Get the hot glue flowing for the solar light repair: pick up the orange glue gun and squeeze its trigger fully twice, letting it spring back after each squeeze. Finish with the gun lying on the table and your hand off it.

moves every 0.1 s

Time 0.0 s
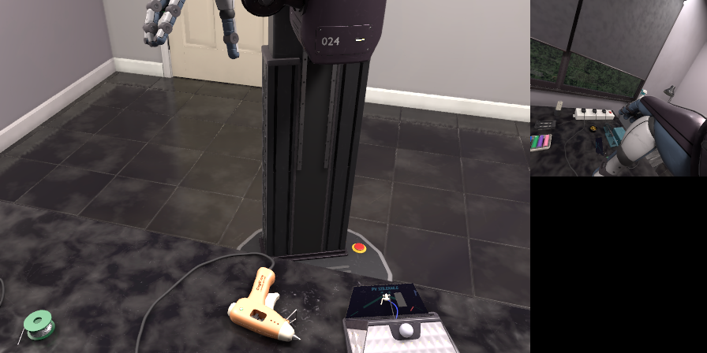C535 R482549389492587452419466452080t513490603i518589604m503590605r489590602l476588586e464495469

R501500501
hold
R501499500i501500500r500491501l500498501
Rm501500500r500464495l502480506
Ri502500500m502500500r502446473l505455497
Rr502456456l506448474
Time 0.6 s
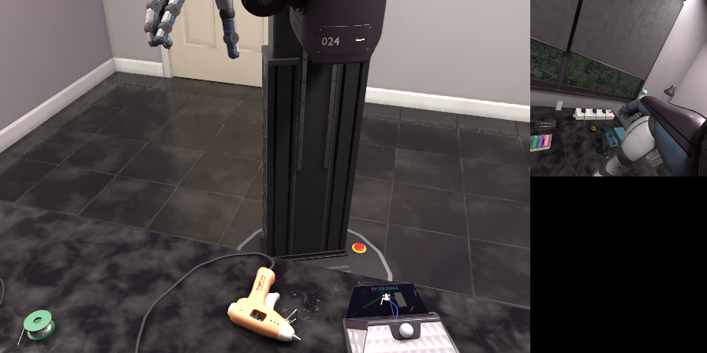C535 R482549388492587452419466452080t513490603i519589604m504590605r489567602l477577590e464495469

Rr502478462l504466460
hold
Rl500499487
Rt500501500i500499500m500499500r500501495l500501495
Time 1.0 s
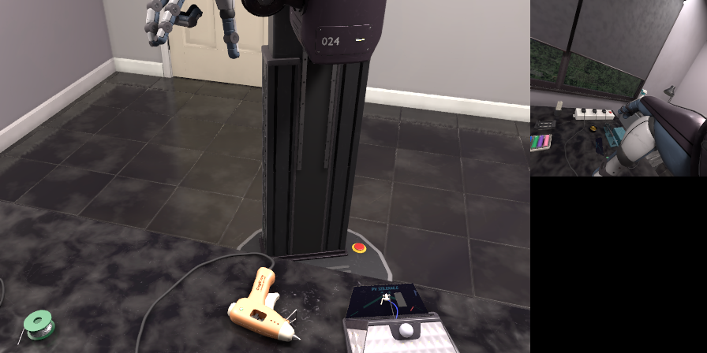C535 R482549388492587452419466452080t513489603i520589604m505590605r491533559l482533553e464495469

R500502502500500499500t500512501i500486501m500488500r500501496
R498505503500499498500i500486501
R492510506500499494500t500507501i500494501m500488500
R487516510501498490500t500505500i500497500m500495500
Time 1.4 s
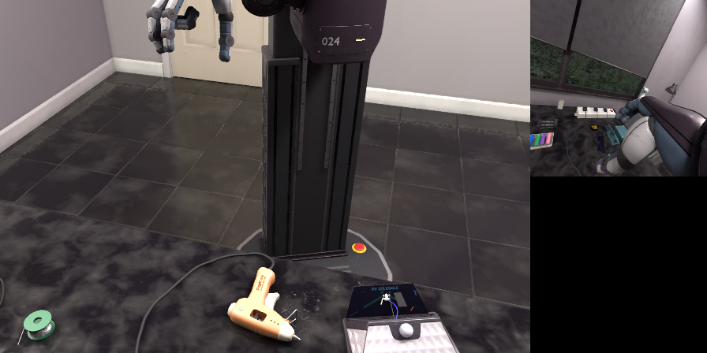C535 R480551390496587452418469451064t513500604i520576606m505578605r491534555l482533550e460497471

R483522513501497487500t500506500i500498500m500499500
R481527514501497486500t501518500i500490500m500494500r500500498l500500499
R481531515501497484500t500505500i500499500m500497500r501500500l500499500
R482532514502497484500t500497500m500499500r500500501
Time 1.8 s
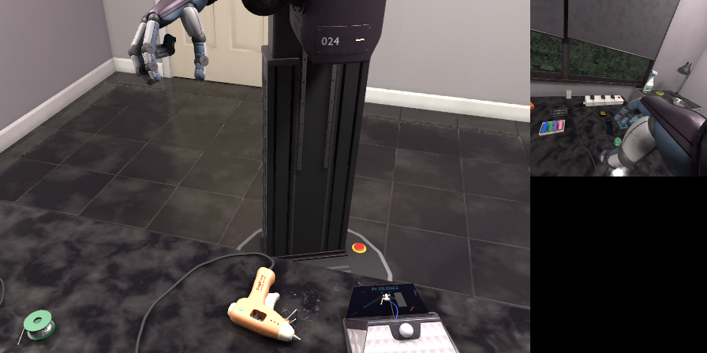C535 R473562395516587453416487448047t513512605i520571606m505573605r492534554l482533549e443509477

R483534513502498483500r500500501
R485535512501498484500
R488538510501498484500e475547520
R492540508501498484500e485531518
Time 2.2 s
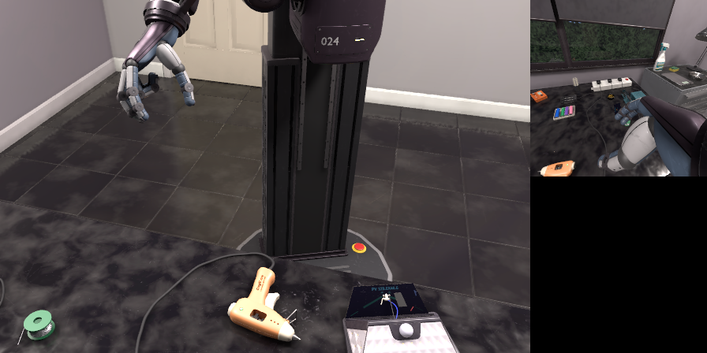C535 R467577400538581456417508444057t513504605i520574606m505574605r492534556l482532550e429530486

R496544506502500484500
R501547503502502484500
R509549498502504486500
R517548493502506489500
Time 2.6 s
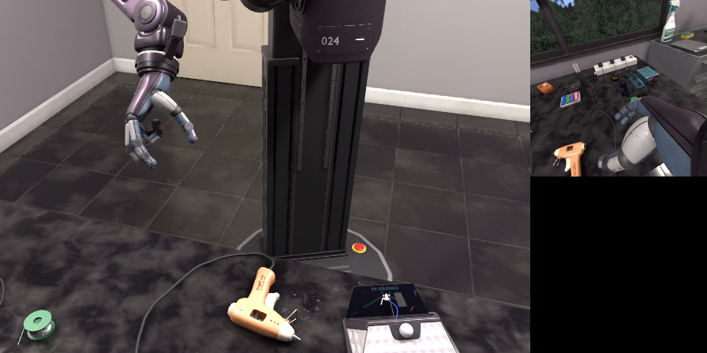C535 R468596401555571456421528446058t513504605i520574606m505574605r492534556l482532550e426541487

R526544487502509493500
R532538483502512497500
R530527484502511500500
R523516489501509502500
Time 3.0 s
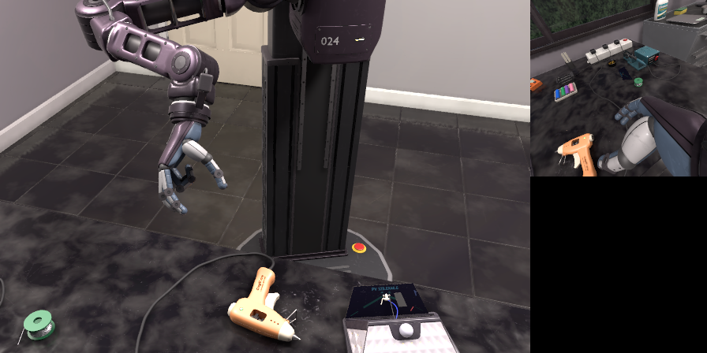C535 R479612395553569451416535459058t513504605i520574606m505574605r492534556l482532550e429572474

R516509493501507502500e514529481
R515508494501506501500e511510480
R515507494500505501500e508494478
R515507493500505502500e507479473
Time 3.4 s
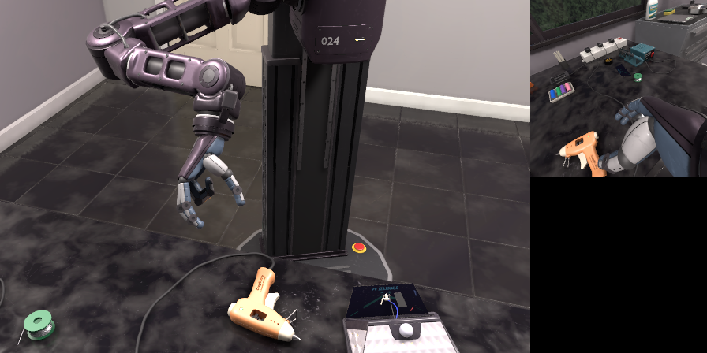C535 R484615392548570447412534466058t513504605i520574606m505574605r492534556l482532550e434579465

R514507494501506502500e508471470
R512506495501506502500e511468470
R511505496501506502500e512467472
R510505496501506502500e515469473
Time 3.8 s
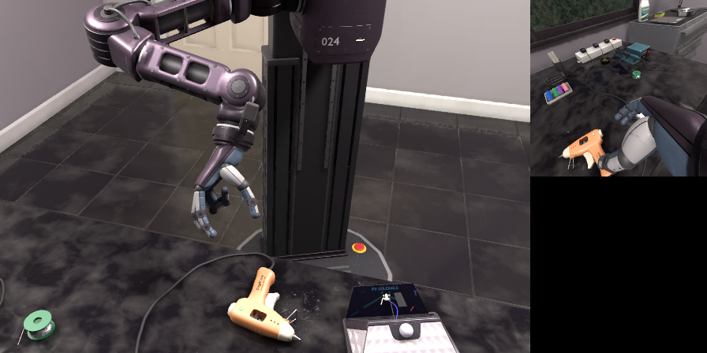C535 R490618389541572443409531474058t513504605i520574606m505574605r492534556l482532550e438566453

R510505496502506502500e519472473
R514507494502509503500
R517508492502513504500
R518508492502515505500e554461458
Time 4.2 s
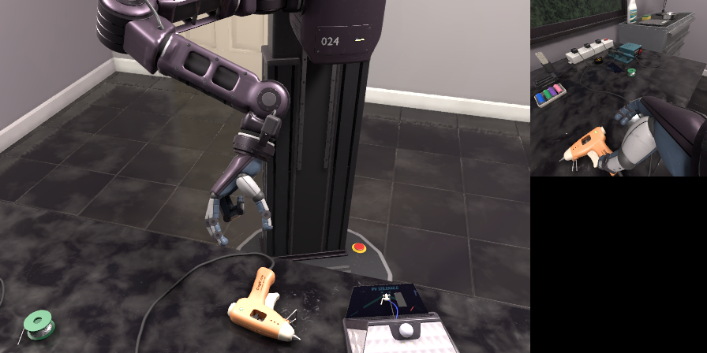C535 R495621386530574440405529488058t513504605i520574606m505574605r492534556l482532550e450555439

R516506493501516505500e555465465
R512506496501517505500e550477474
R509507499502517504500e543489481
R506506500501516502500e533495487
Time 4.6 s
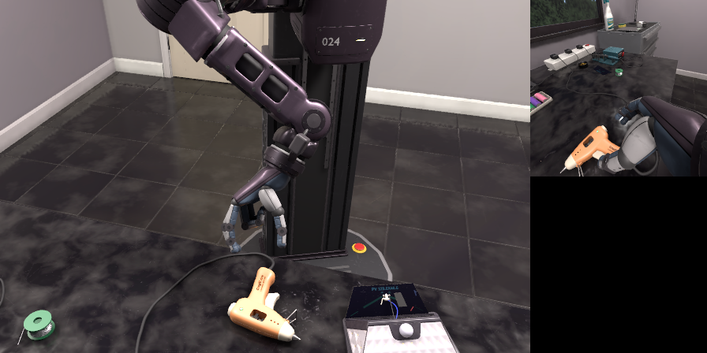C535 R500624384510577437403522511058t513504605i520574606m505574605r492534556l482532550e472545427

R504504501500514501500e526497491
R502503502500510501500e520498494
R501502503501506501500
R501501502501503500500e505498499
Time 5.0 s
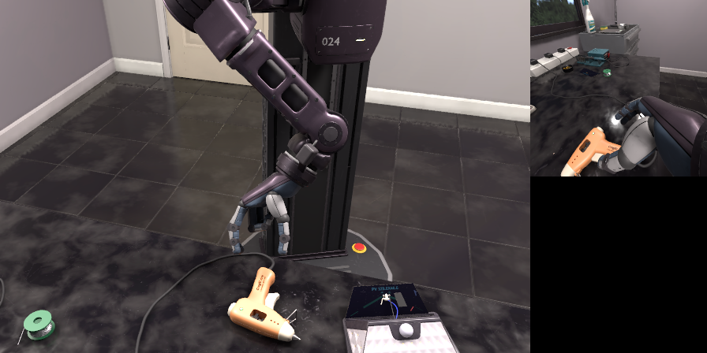C535 R500626384499577436406521526058t513504605i520574606m505574605r492534556l482532550e480544424

R501499501500501500500
R501499501
hold
hold
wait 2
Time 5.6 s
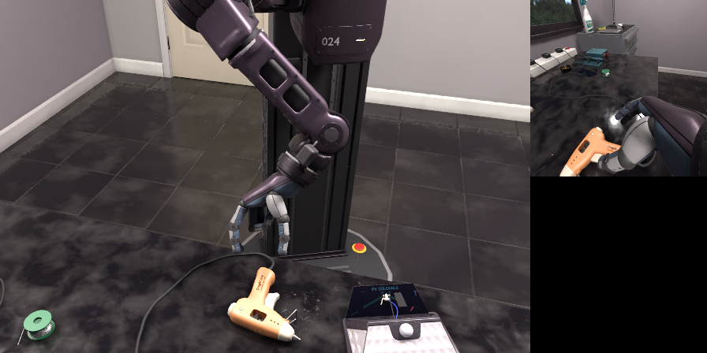C535 R500626384499577436406521527058t513504605i520574606m505574605r492534556l482532550e481543424

R501499501
R501499502
hold
R501499501
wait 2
R501502499502500502500t500502500i500501500m500499500
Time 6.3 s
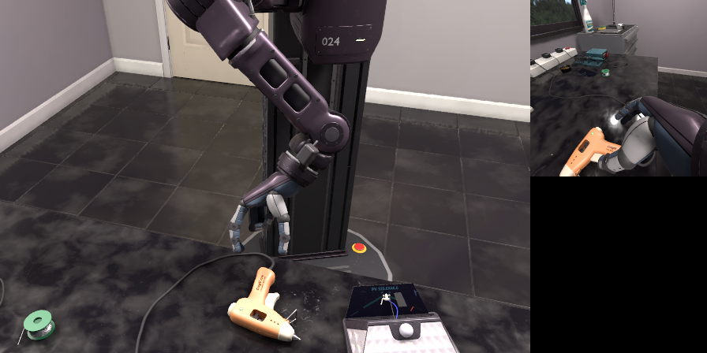C535 R500626384499577437406521527058t513504605i520574606m505574605r492534556l482532550e481543424

R502506495505500503500t500508500i500497500m500496500r500500499l501501499e514502496
R503512490509500505500t500504500i500499500m500498500l501500500e523504494
R505516487512499506500t500511500i500495500m500495500r500500498l500501499e525511493
R505519489512499506500t500496500i500501500m500502500r500500501l500500501e521517494
